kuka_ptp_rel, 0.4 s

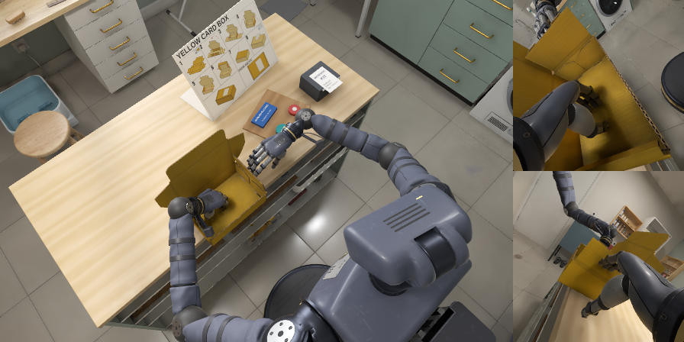R joints 36 36 -38 80 119 -69 -80, 516 -103 944, 0 59 -80, -1 80 59, 96, tips 15 -9 124, 21 102 125, 4 103 125, -12 103 122, -28 102 103. L joints 41 30 -44 86 75 -77 -53, 524 112 878, 1 3 -100, -5 100 3, 36, tips 15 -21 125, 21 -72 125, 4 -72 125, -12 -73 122, -27 -75 109. Torso joints 749. Base. Camera 124 260 2025, 34 -28 -90, -66 -75 -1

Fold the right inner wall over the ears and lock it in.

R: PTP_REL {A1 2.03, A2 -0.38, A3 -2.68, A4 1.72, A5 -4.05, A6 1.38, A7 4.08}
R: GRIP(85.7)
R: SET_thumb({thumb_x -0.5, thumb_y 7.3, thumb_z 1.0})
R: SET_index({index_x -0.4, index_y -2.4, index_z 0.5})
R: SET_middle({middle_x 0.0, middle_y -1.8, middle_z -0.1})
R: SET_ring({ring_x 0.1, ring_y -2.5, ring_z 0.0})
R: SET_little({little_x 0.0, little_y 0.3, little_z -0.2})
L: PTP_REL {A1 0.09, A2 -0.18, A3 -0.01, A4 -0.63, A5 0.08, A6 0.09, A7 -0.42}
L: GRIP(41.9)
L: SET_middle({middle_x -1.0, middle_y 0.3, middle_z -0.2})
